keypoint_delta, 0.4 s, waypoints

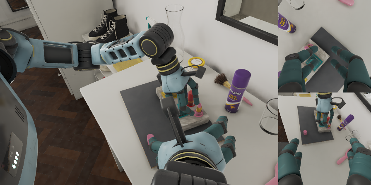R 60 321 199, 17 66 73, 95 -32 6, 112, tips 19 -66 131, 19 66 131, -19 66 131, -19 -66 131. L 99 450 399, 37 91 -21, -50 0 -87, 29, tips 19 23 131, 19 -23 131, -19 -23 131, -19 23 131. Camera 572, -7 69 72, 99 10 0

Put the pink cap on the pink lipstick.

R500500500500500500500500500 L414519451506499501501500513t500500500i500500500m500500500r500500500
